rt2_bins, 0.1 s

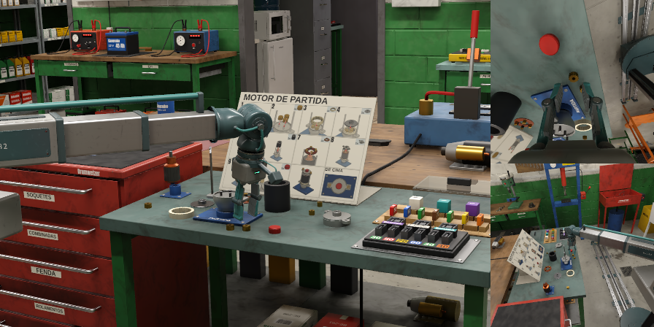R 494 603 926, -16 6 -99, -32 -95 0, 34. Base. Camera 1421 -1046 1480, -48 85 -22, 88 48 -3

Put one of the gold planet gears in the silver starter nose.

0 128 128 122 128 128 128 164 128 128 128
